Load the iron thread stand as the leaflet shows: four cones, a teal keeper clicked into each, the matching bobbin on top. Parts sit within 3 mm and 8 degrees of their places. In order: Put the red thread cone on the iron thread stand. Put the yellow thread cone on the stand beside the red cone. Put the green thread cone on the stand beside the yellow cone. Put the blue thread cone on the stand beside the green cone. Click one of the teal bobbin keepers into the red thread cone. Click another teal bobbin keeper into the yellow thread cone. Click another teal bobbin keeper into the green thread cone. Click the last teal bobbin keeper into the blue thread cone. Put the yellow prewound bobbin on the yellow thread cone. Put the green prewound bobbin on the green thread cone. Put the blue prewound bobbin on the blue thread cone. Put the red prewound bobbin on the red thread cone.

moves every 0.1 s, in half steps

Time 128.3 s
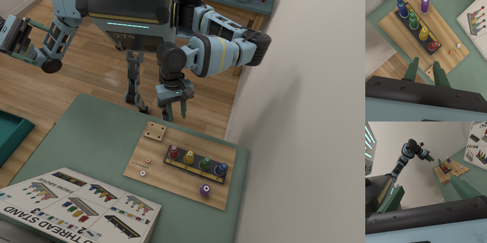C562 R390619381593511466464537414110e340683429 L506646331512592463405500469034e567611382

L500500500
hold
hold
hold
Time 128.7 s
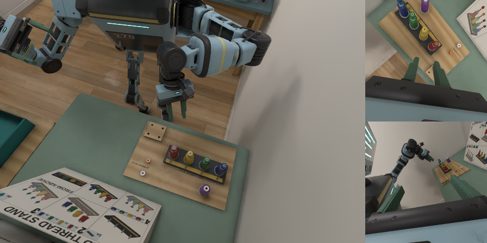C562 R390619381593511466464537414110e340683429 L506646331512592463405500469034e567610382

hold
hold
hold
hold
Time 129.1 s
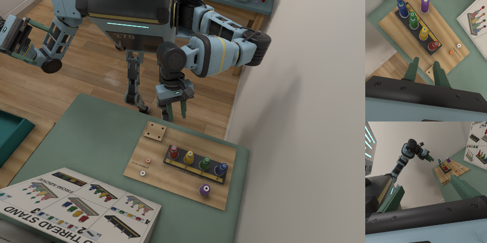C562 R390619381593511466464537414110e340683429 L506646331512592463405500469034e567610382

done
